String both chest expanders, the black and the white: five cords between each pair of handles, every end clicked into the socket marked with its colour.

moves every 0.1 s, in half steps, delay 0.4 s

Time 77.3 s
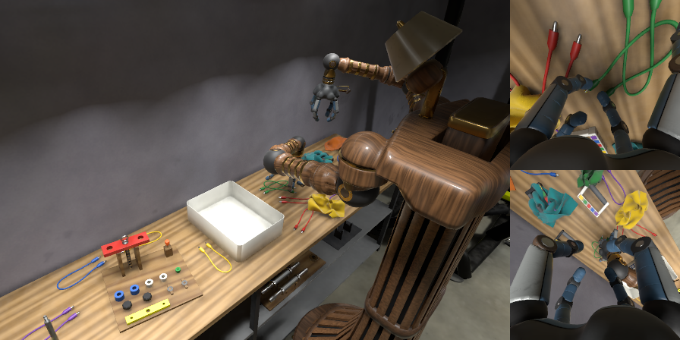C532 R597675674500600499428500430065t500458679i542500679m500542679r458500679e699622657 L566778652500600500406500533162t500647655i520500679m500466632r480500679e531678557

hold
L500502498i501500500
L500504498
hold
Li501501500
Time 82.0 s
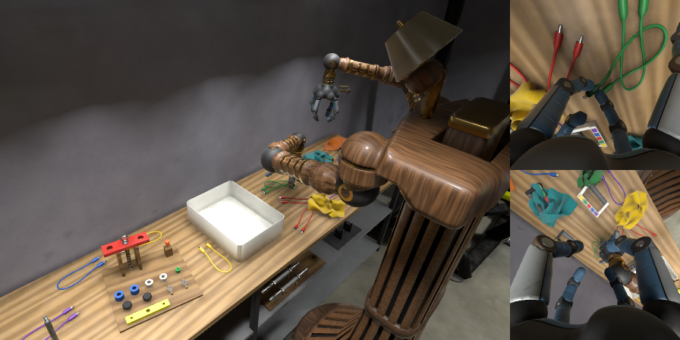C532 R597675674500600499428500430065t500458679i542500679m500542679r458500679e699622657 L566771652500600500406500533162t500647655i515500679m500466632r488500677e528675557

hold
L489492492500502500500e499492504
L476486487500504500500
L461478482500504500500
L450474475500506500500
L446472474500508498500
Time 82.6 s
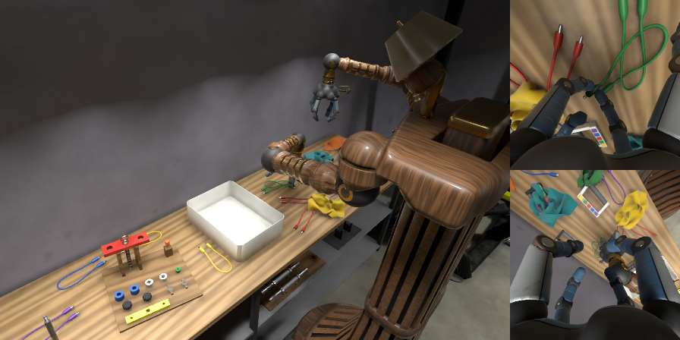C532 R597675674500600499428500430065t500458679i542500679m500542679r458500679e699622657 L565771652500600500406500533162t500647655i515500679m500466632r488500677e528675557

L446472476500508498500
L446472476500506500500e467484479
L446472476498506500500e471480482
L448468475498508500500e470482476
L450464475500506500500e470482476
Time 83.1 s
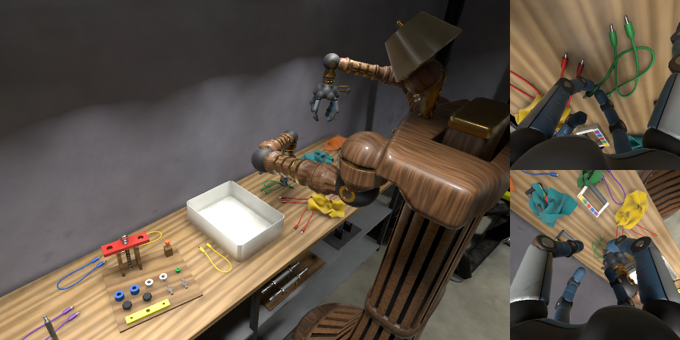C532 R597675674500600499428500430065t500458679i542500679m500542679r458500679e699622657 L553765647501600500408500539162t500647655i515500679m500466632r488500677e518672551

L456458474500506500500
L462450477500506500500
L468446478498504500500
L473444480498504500500
L477440481498504500500e484468490
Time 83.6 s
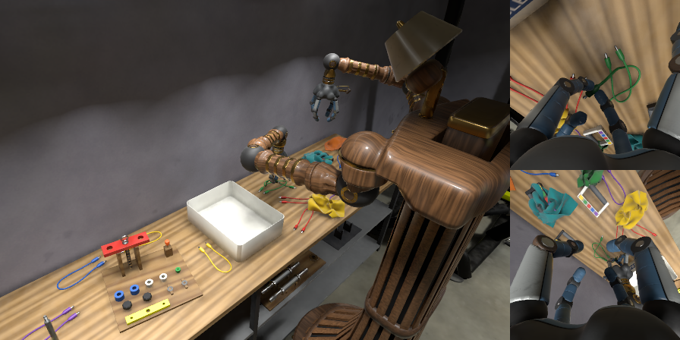C532 R597675674500600499428500430065t500458679i542500679m500542679r458500679e699622657 L539756641500600500411500545162t500647655i515500679m500466632r488500677e507667543

L481438483500504500500e484466490
L481438483500504500500e486470490
L481438483e489468492
L481438483498504498500
L483440482
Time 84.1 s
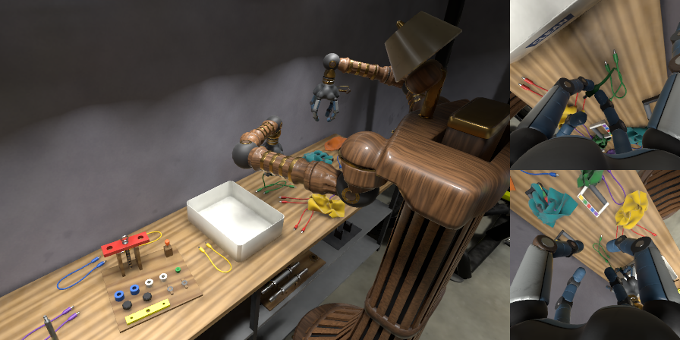C532 R597675674500600499428500430065t500458679i542500679m500542679r458500679e699622657 L530739635500600501413500549162t500647655i515500679m500466632r488500677e498657536

L486454486500502500500
L490468489
L497482492
hold
hold
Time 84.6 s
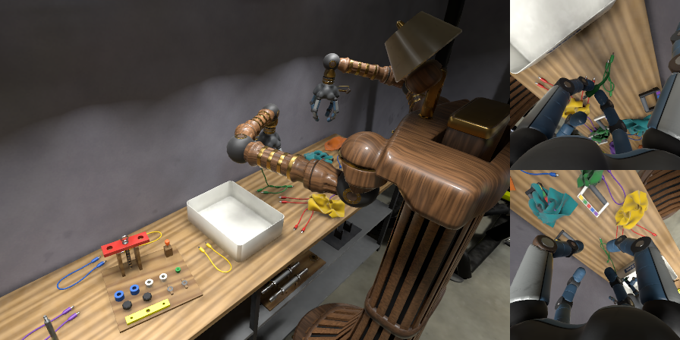C532 R597675674500600499428500430065t500458679i542500679m500542679r458500679e699622657 L526724632500600500414500551162t500647655i515500679m500466632r488500677e495650532

hold
hold
hold
hold
hold
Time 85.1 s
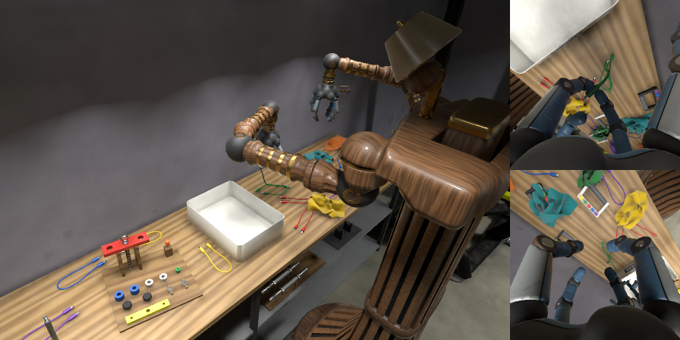C532 R597675674500600499428500430065t500458679i542500679m500542679r458500679e699622657 L525722631500600500414500552162t500647655i515500679m500466632r488500677e494648531

hold
hold
hold
hold
hold
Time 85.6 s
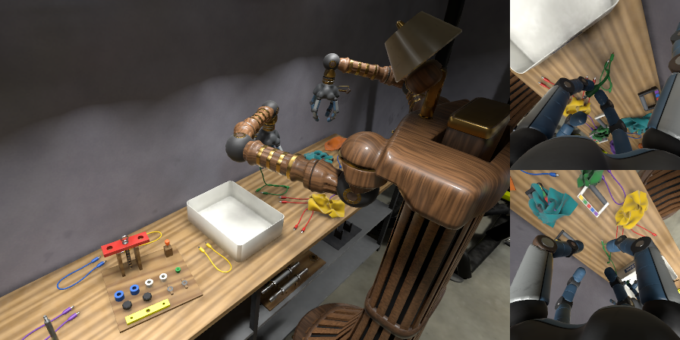C532 R597675674500600499428500430065t500458679i542500679m500542679r458500679e699622657 L525722631500600500414500552162t500647655i515500679m500466632r488500677e494648531

L504486497500498500500
L508472497500494500500
L516454496500490500500e505478507
L520440497500488500500e505466509
L522432497500486500500
L522432497500484500500
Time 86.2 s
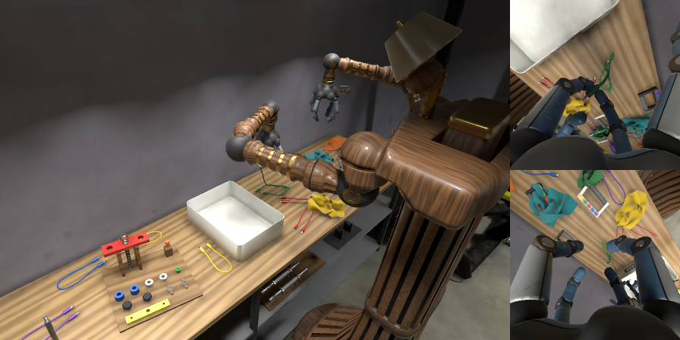C532 R597675674500600499428500430065t500458679i542500679m500542679r458500679e699622657 L525720631500600500414500551162t500647655i515500679m500466632r488500677e494647531

L522434497500484500500
L522434497500486500500e512468514
L524434496500486500500e515462516
L524432496500484500500e514466514
L521434495500484498500e514470514
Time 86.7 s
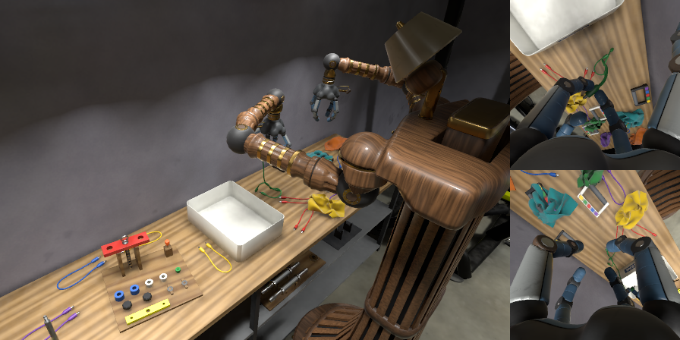C532 R597675674500600499428500430065t500458679i542500679m500542679r458500679e699622657 L530705631500600500408500540162t500647655i515500679m500466632r488500677e495639532

L519436495500486498500e514468512
L516452496498490500500
L512466496500494500500
L506484497500496500500
hold
